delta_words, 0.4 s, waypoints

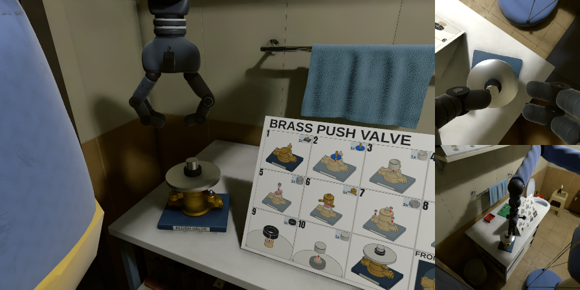R -100 206 562, -6 100 -1, -100 -6 -4, 38, tips 0 -31 159, 15 30 161, -15 29 160. Camera 1276, -2 42 91, 100 4 0

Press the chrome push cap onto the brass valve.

R left 3 down 1 near 8 tipaway 0 close 1t500500500i500500500m500500500
